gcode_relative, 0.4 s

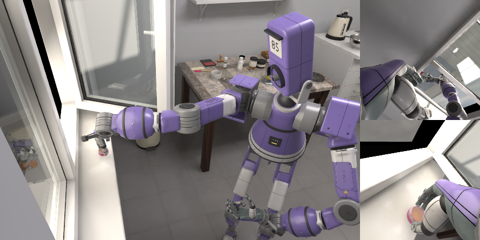R 466 -631 1026, -1 3 -100, -55 -83 -2, 34, tips 15 22 124, 24 72 125, 6 71 126, -10 43 55. L 331 -60 887, 0 -51 86, -47 76 45, 59, tips 15 -10 125, 24 -84 125, 7 -84 125, -10 -40 66. Camera 1041 20 1783, -72 -36 -59, -47 88 2

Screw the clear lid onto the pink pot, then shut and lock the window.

T1 G91 G1 X2.5 Y-4.3 Z-19.2 A-1.4 B-0.2 C0.7 S19.1
T2 G91 G1 X0.0 Y-0.2 Z0.0 A0.0 B0.0 C0.0 S59.0
